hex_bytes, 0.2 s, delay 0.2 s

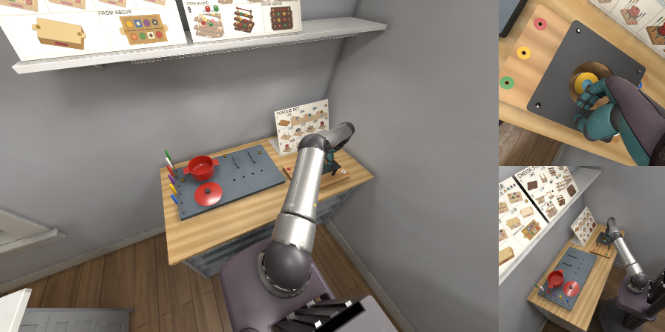R 437 719 608, 12 81 -58, -24 59 77, 6, tips 16 40 121, 24 62 125, 7 60 124, -10 43 56, -22 42 51. Base. Camera 832, 0 76 65, 100 0 0

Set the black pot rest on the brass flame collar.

7FE7FD803800800800FFF800800800800800800800800800800800800800800800800800800
